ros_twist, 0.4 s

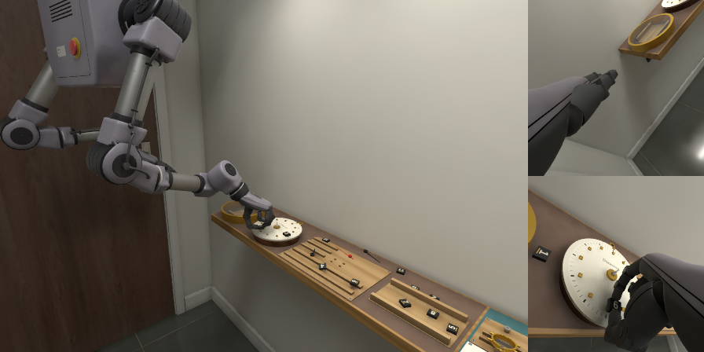R 272 -329 36, -4 -14 -99, 76 -65 6, 6, tips 15 31 108, 22 58 110, 5 45 63, -12 42 56, -28 40 51. L 241 239 108, 0 0 -100, -82 57 0, 29, tips 56 -104 75, 30 -143 96, 5 -153 102, -20 -145 97, -44 -123 85. Base. Camera -418 -856 466, 77 58 -28, 60 -80 0

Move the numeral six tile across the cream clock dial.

right_twist: {linear: {x: 0.004, y: 0.003, z: -0.015}, angular: {x: 0.05, y: -0.07, z: 0.03}}
right_gripper: {position: 0.000}
right_thumb: {thumb_x: 0.000, thumb_y: 0.000, thumb_z: 0.000}
right_index: {index_x: 0.000, index_y: 0.000, index_z: 0.000}
right_middle: {middle_x: 0.000, middle_y: 0.000, middle_z: 0.000}
right_ring: {ring_x: 0.000, ring_y: 0.000, ring_z: 0.000}
right_little: {little_x: 0.000, little_y: 0.000, little_z: 0.000}
left_twist: {linear: {x: 0.000, y: 0.000, z: 0.000}, angular: {x: 0.00, y: 0.00, z: 0.00}}
left_gripper: {position: 0.029}
left_thumb: {thumb_x: 0.000, thumb_y: 0.000, thumb_z: 0.000}
left_index: {index_x: 0.000, index_y: 0.000, index_z: 0.000}
left_middle: {middle_x: 0.000, middle_y: 0.000, middle_z: 0.000}
left_ring: {ring_x: 0.000, ring_y: 0.000, ring_z: 0.000}
left_little: {little_x: 0.000, little_y: 0.000, little_z: 0.000}
cmd_vel: {linear: {x: 0.000, y: 0.000}, angular: {z: 0.000}}
